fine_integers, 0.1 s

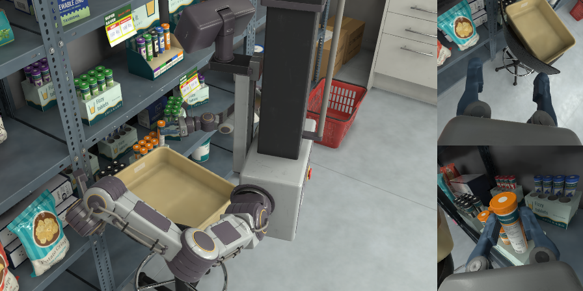R 507 -388 684, 89 45 -5, 45 -89 0, 26. L 373 335 982, 30 -70 -64, -93 -37 -3, 72. Base. Camera -121 1049 1815, 21 -76 -62, -96 -27 0
50672,-38820,68356,-20208,-4789,-19179,2561,37251,33474,98236,20603,-14145,9815,7200,0,0,0

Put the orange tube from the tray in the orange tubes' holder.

51150,-38647,67226,-20832,-4985,-18654,0,37232,33437,98220,20601,-14142,9816,7200,-1,0,0
